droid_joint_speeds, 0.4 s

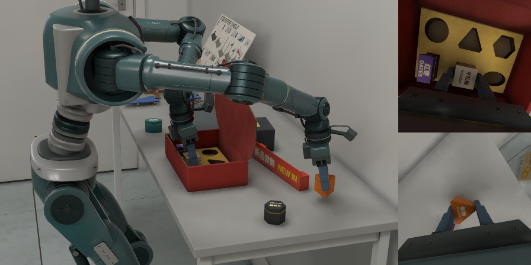R joints 91 33 -118 70 -90 59 -117, 596 -266 839, 18 -8 -98, -41 -91 0, 45. L joints 86 10 -117 121 60 -75 119, 298 8 824, 21 1 -98, 1 -100 0, 52. Torso joints 397. Base. Camera -152 -1730 1594, 25 90 -36, 97 -26 1

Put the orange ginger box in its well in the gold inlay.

[0.53, 0.56, -0.12, 1.03, -0.14, 0.25, 0.43, 0.62, 0.37, 0.26, 0.31, 0.29, 0.48, -0.11, -0.22, 0.53, 0.004, 0.000, 0.000, 0.000]
